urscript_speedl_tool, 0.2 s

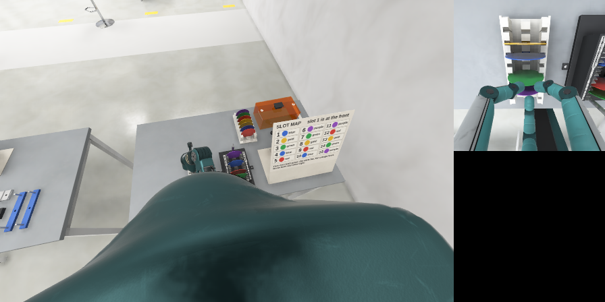R -163 770 279, 1 100 0, 95 -1 -32, 21, tips 0 -19 152, 16 9 152, -16 9 153. Base. Camera 1720, 0 89 46, 100 0 0

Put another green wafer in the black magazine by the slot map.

speedl(in_tool([-0.025, -0.030, 0.058, 0.03, -0.01, -0.02]), a=5)
rq_move(220)
set_thumb([0.000, 0.000, 0.000])
set_index([0.000, 0.000, 0.000])
set_middle([0.000, 0.000, 0.000])
set_base([0.000, 0.000, 0.00])
